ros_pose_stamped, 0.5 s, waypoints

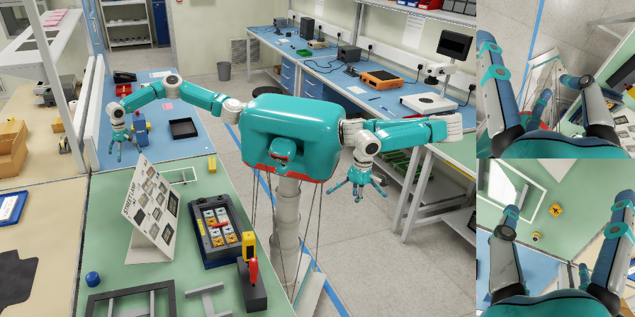R 303 -727 234, -1 -1 -100, 45 -89 0, 126, tips 0 -72 123, 94 0 111, 0 72 123, -94 0 110. L 301 339 311, -1 0 -100, 94 34 -1, 22, tips 0 18 123, 95 0 110, 0 -18 124, -96 0 108. Base. Camera 1331 413 1071, -75 -39 -53, -44 90 -3
right_pose: {position: {x: 0.3028, y: -0.7268, z: 0.2336}, orientation: {x: 0.972, y: 0.233, z: -0.005, w: 0.003}}
right_gripper: {position: 0.1261}
right_thumb: {thumb_x: 0.0000, thumb_y: -0.0724, thumb_z: 0.1232}
right_index: {index_x: 0.0939, index_y: 0.0000, index_z: 0.1105}
right_middle: {middle_x: 0.0000, middle_y: 0.0719, middle_z: 0.1235}
right_ring: {ring_x: -0.0945, ring_y: 0.0000, ring_z: 0.1102}
left_pose: {position: {x: 0.3007, y: 0.3392, z: 0.3111}, orientation: {x: -0.574, y: -0.819, z: 0.004, w: 0.004}}
left_gripper: {position: 0.0221}
left_thumb: {thumb_x: 0.0000, thumb_y: 0.0175, thumb_z: 0.1233}
left_index: {index_x: 0.0947, index_y: 0.0000, index_z: 0.1099}
left_middle: {middle_x: 0.0000, middle_y: -0.0179, middle_z: 0.1236}
left_ring: {ring_x: -0.0964, ring_y: 0.0000, ring_z: 0.1083}
base: {forward: 0.0000, left: 0.0000, turn_left: 0.000}

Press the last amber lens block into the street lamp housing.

right_pose: {position: {x: 0.3039, y: -0.7284, z: 0.2143}, orientation: {x: 1.000, y: 0.013, z: -0.006, w: 0.001}}
right_gripper: {position: 0.1016}
right_thumb: {thumb_x: 0.0000, thumb_y: -0.0562, thumb_z: 0.1227}
right_index: {index_x: 0.0958, index_y: 0.0000, index_z: 0.1086}
right_middle: {middle_x: 0.0000, middle_y: 0.0554, middle_z: 0.1230}
right_ring: {ring_x: -0.0956, ring_y: 0.0000, ring_z: 0.1091}
left_pose: {position: {x: 0.3011, y: 0.3391, z: 0.3110}, orientation: {x: -0.574, y: -0.819, z: 0.004, w: 0.004}}
left_gripper: {position: 0.0224}
left_thumb: {thumb_x: 0.0000, thumb_y: 0.0168, thumb_z: 0.1233}
left_index: {index_x: 0.0968, index_y: 0.0000, index_z: 0.1079}
left_middle: {middle_x: 0.0000, middle_y: -0.0180, middle_z: 0.1237}
left_ring: {ring_x: -0.0959, ring_y: 0.0000, ring_z: 0.1089}
base: {forward: 0.0003, left: 0.0000, turn_left: 0.000}
